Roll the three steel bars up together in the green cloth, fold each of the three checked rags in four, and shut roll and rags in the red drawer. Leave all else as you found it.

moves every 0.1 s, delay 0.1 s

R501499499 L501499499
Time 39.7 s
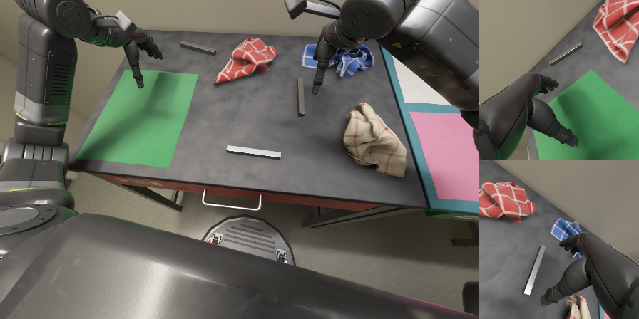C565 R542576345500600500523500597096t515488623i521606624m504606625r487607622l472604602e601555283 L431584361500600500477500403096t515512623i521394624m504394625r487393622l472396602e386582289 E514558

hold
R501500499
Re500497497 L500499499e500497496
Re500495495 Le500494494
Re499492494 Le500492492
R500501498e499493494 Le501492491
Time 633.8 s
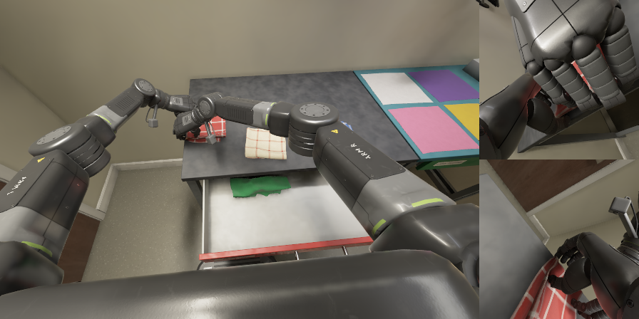C557 R447636369490593535402497481031t513524624i521570625m504570625r488569622l472570609e537571318 L444636394504594534402510484032t515477624i521429625m504430625r488431622l472429610e412573303 E495556

R503502499t502509498i500496499m500497499r500496500l500497500 L502502499t501492498i500504499m500502499r500503500l500503500
R503502499t503515497i500492499m500496499 L502502499t501486497i500507499m500503499
R504502499t503516496i500492498m500495499l500498500 L503501499
Rt502512496i500493498m500496499r500498500l500498500 L505501499t501484497i500507499m500503500
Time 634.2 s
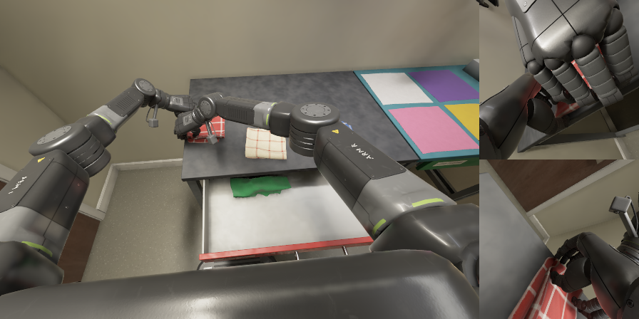C557 R447636369490593535402496481018t514534623i521566625m504567624r488565621l472567609e537571318 L444636394504594534402510484028t515476624i520433625m504432624r488435622l472433610e413573303 E495556

R504501500t501508498i500494499m500496500r500497500l500497500 Lt501482496i500506499m500503500r500501500l500502500
R504501500m500497500 L506501499i500506499r500502500
R505500500i500496500l500498500 L507501499t501481495i500505499m500503499r500503500l500503500
Rt501504499i500495499m500497499r500497500l500497500 Lt501481495i500505499m500503499r500503500
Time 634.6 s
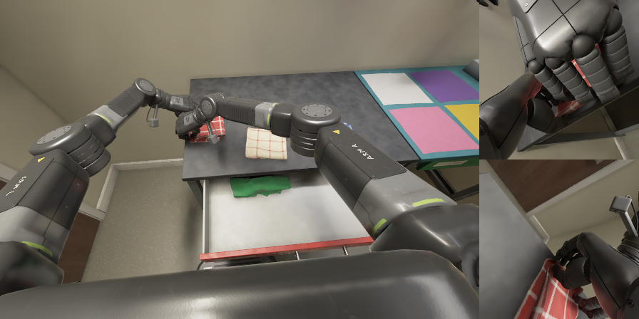C557 R448636369489593534402496481005t516542620i521561624m504563624r488562621l472564609e538571318 L445636394504594534402510483023t515475624i520438624m504436624r488436622l472434610e413573303 E495556

R505501500i500494499m500496499l500497500 L508501499t501480495l501502500
Rt501505499r500497500l500497500 L509501499
R505501500 Lt502479494i500503499m500501500r500502500l500502500
Ri500494498m500497499l500498500 L509501499i500503499m500501500
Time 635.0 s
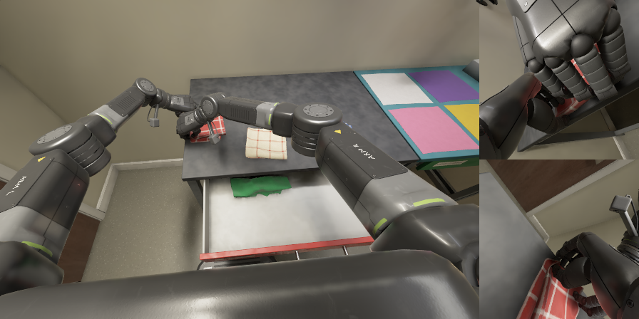C557 R449636369489593535402496481003t516543621i521560624m504562624r488559622l472561609e539571318 L445636394503594534402509483021t515476625i520440624m504438623r488439622l473437610e413573303 E495556

R505502500t500506498m501496499r500498500 L510501499t502478494
R505502499i500493498 Lm500501500
Rl500499500 L511501500i500503500
R505502500m500496499 Lm500501500l500501500
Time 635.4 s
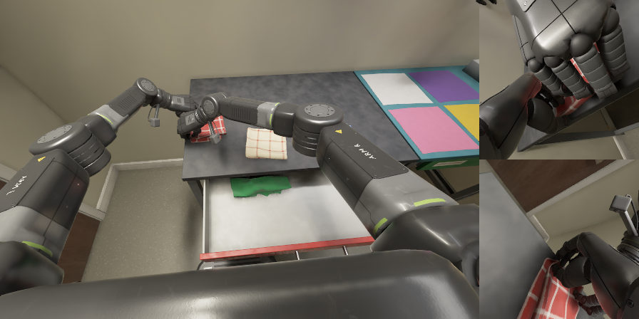C556 R449636369489593535402496481003t516543621i521560624m504561625r488557622l472559609e540571319 L445636394502594534402509483021t515476625i520442623m504439623r488440622l472438610e413573303 E495556

R505502500 L511501500t502477494r500501500
Lt501475494
Ri499493498m500496499 Li500502499m500501500l500501500
Rl500499500 L510501499r500501500
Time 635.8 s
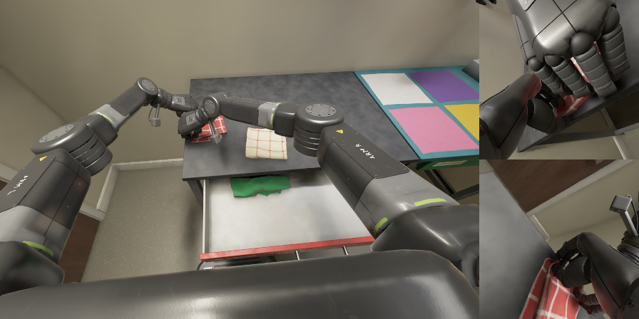C556 R450636370489593535402496481002t516543621i521560625m504561625r488557621l473559609e541571319 L445636395502594533402508483021t515478625i520443623m504440623r488441622l472439610e414572304 E495556

Rt501506498r500499500 Lm500501500
Rt501507498i500493498m500495499 Li500502500l501501500
Lt502474493m500501500
Rm500495498 Lr500501500
Ri500491498r500499500l500499500 Lt502473493
Rt500508497m501495498 Ll500501500
Lm500501500
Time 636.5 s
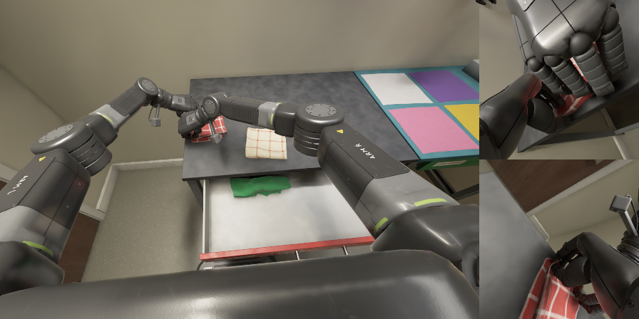C556 R450636370489593535402496481001t516543622i521559625m504560625r488556622l473557609e541571319 L446636394502594534402508483020t515478626i520444623m504442623r488443622l473440610e414572304 E495556

Rr500498500l500499500 Li500502499
Ri499491497m500495498
Rl500499500 Lr500501500
hold
Rt501509497 L507500499t502475493i501500500m500499500r500499500l500499500
L502498498t501483496i501496501m500496501r500495500l499495500
L499497498t500492498i501490502m500492501r500491500l500491500
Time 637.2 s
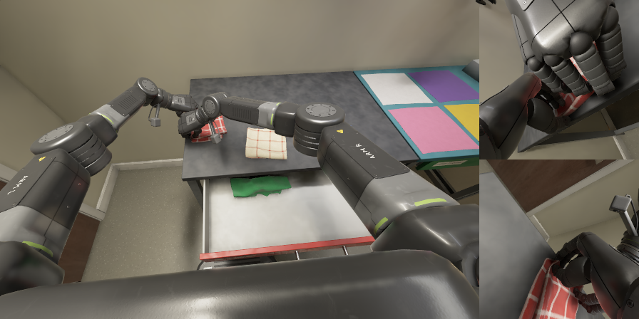C556 R450636369489593534402496481001t516543622i520559625m504559625r488554622l473556609e541571319 L445636394502594534402508483019t515477625i521444623m504442623r488443622l473441610e414572304 E495556

Lt500496499i500490502m500492501r500491500l500491500
Rm500495498 L503497498i500490502m500495501
Li500493502
Rl500499500
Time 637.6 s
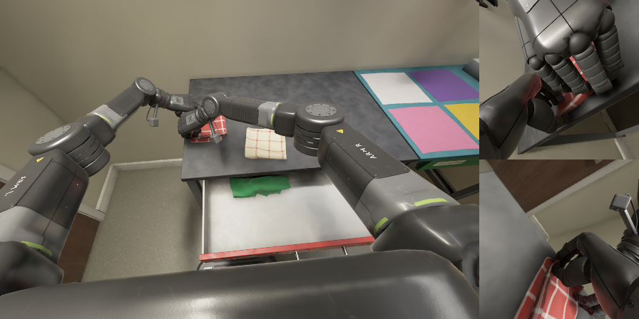C557 R449636369489593534402496481001t516543622i520559625m504559625r488554622l473556609e540571318 L445636394504594533402510484024t515473624i521433625m504434625r488433622l472431610e412573303 E495556

Li500499500
hold
Rt501510496
Ri500491497 Li500502500
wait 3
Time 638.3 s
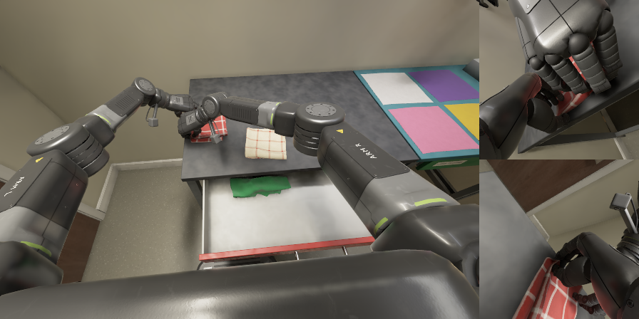C557 R450636369489593534402496481000t516543622i520559625m504559625r488554622l473555609e540571318 L444635393504594533402510484025t515473624i521432626m504433625r488433622l472431610e412573303 E495556

Lt500498500i500502500r500504500l500504500
L502499499t500493499i500505499m500502500r500506500l500506500
Lt500499500i500502500m500501500r500503500l500503500
L503499499t500495499i500504499m500502500r500504500l500504500
Lt501490497i500507498m500503499
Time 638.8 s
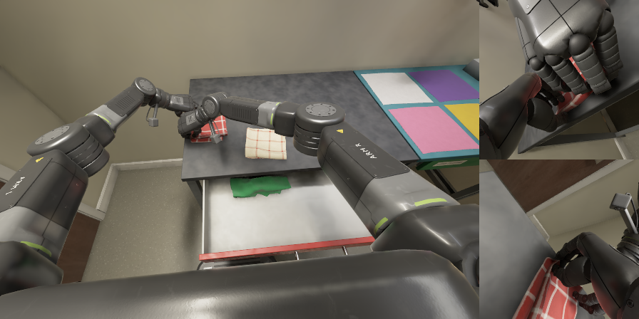C557 R450636369489593535402496481000t516543622i520559625m504559625r488554622l473555609e540571318 L445635394504594533402510484018t515469624i521436625m504435625r488438622l472436610e412573303 E495556

L503499499t501485495i500509497m500505498
Lt501487496r500502500l500502500
L503499499
Li500504499
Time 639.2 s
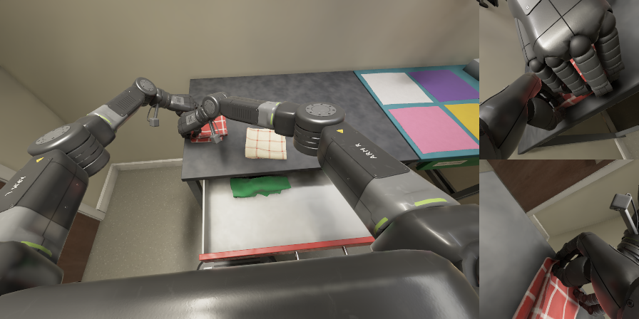C557 R450636369489593535402496481000t516543622i520559625m504559625r488554622l473555609e540571318 L445635394504594533402510484004t515459621i521442623m504439624r488440622l472438610e412573303 E495556

L503500499m500502500r500501500l500501500
L503500499i499505499r500501500
L503500500t501494498r500502500l500501500
Li499505499m500502500l500501500
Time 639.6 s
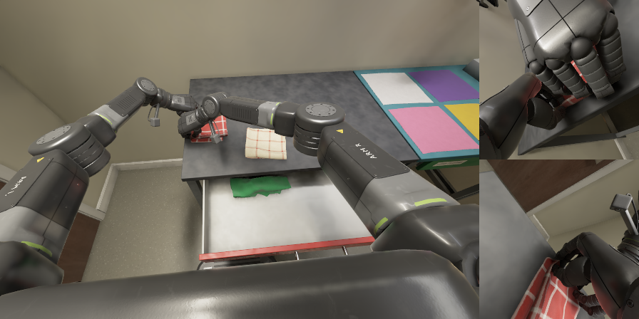C557 R450636369489593535402496481000t516543622i520559625m504559625r488554622l473555609e540571318 L446635394504594534402510484002t515458621i521442624m504440624r488442622l472440610e412573303 E495556

L502499499t502493498i500506499m500502500l500502500
L502499499r500501500
Lt502492498i500507498m500503499r500501500
Lr500502500l500501500
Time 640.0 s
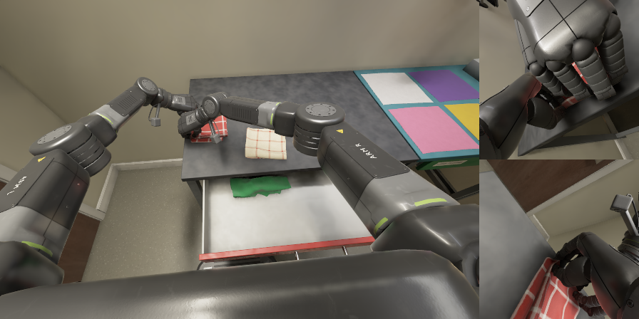C557 R450636369489593535402496481000t516543622i520559625m504559625r488554622l473555609e540571318 L446635394504594534402510484002t515458621i521442625m504441624r488443622l472442610e413573303 E495556

Ll500501500
Lt502491497i500508498m501503499l500502500
Lr500501500
hold
L501500499i499508497m500504499r500501500
Lt501490496
Lr500501500l501501500
hold
R502501498t501509497 L501498499t502491497
R503498498t501508497 L502495499
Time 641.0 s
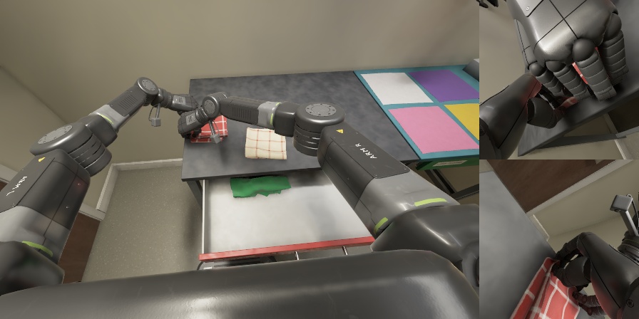C557 R450636369489593535402496481001t516543622i520559625m504559625r488554622l473555609e540571318 L447635394504594533402510484001t515458622i521442625m504442625r488446622l473445610e413573303 E495556

R504493498 L503491499e495493500
R505488498i500491497r500499500 L504487498e493491500
R506484497t500506498i500493497 L505483498t501492497m500503499
R506483498t500501500i500495498m500498499 L506482497
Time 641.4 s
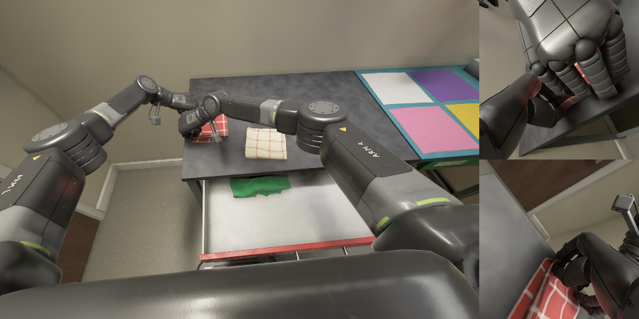C557 R451634369490593534402496481001t516543622i521559626m504558625r488553622l473555609e542569319 L447633393504594533402510484001t515458622i521443625m504442624r488447622l473445610e411571302 E495556

R506483498t499500501i500496499 L505483497r500501500
R505483498 L505483498
R504485498 L504485498
R503489498t500503499i500496499m500498500r500499500l500499500 L504488498
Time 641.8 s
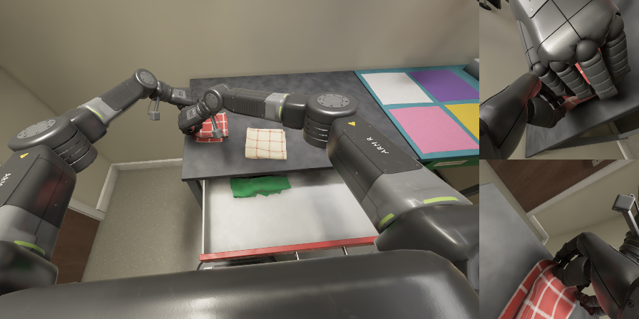C557 R452628368490593534402496481002t516541624i521558625m504557625r488553622l473555609e545566320 L449627393504594534402510484001t515458622i521443625m504443625r488447622l473445610e408568302 E495556

R503493499 L503493498
R502495499
Ri500496499r500499500l500499500 L501498499
Rm501498499
